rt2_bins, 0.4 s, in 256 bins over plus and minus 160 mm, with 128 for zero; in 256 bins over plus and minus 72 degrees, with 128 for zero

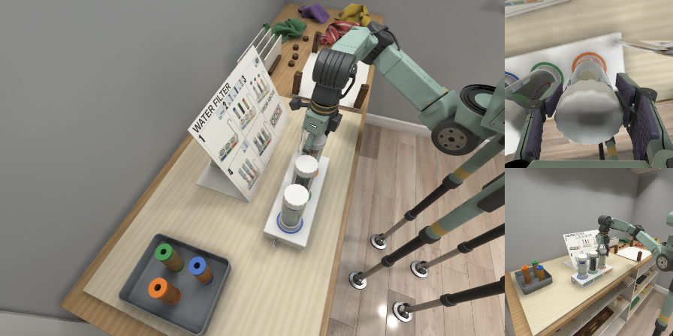R 529 292 154, 0 0 -100, 9 -100 0, 69. Base. Camera 361 744 685, 39 -44 -81, -77 -64 -2

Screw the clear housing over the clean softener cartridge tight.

0 128 128 128 128 128 219 108 128 128 128
